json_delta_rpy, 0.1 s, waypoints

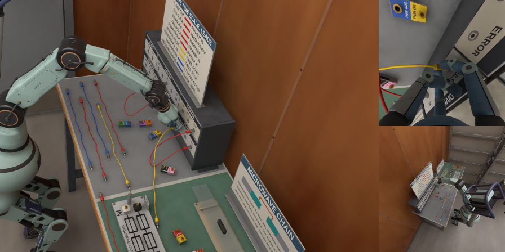R 617 -164 104, 47 2 -88, 88 2 47, 17, tips 0 28 102, 11 -3 141, -10 -3 141. Base. Camera -18 -1400 1418, 36 64 -68, 92 -36 16

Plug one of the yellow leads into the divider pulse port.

{"arm": {"position": {"x": 4.5, "y": -0.3, "z": 0.0}, "rotation": {"roll": -0.1, "pitch": -0.2, "yaw": 0.0}, "grip": 0.02, "thumb": {"thumb_x": 0.0, "thumb_y": 0.0, "thumb_z": 0.9}, "index": {"index_x": -19.8, "index_y": 2.2, "index_z": -9.9}, "middle": {"middle_x": 18.0, "middle_y": 3.0, "middle_z": -8.0}}, "base": {"forward": 0.3, "left": 0.0, "turn_left": 0.0}}
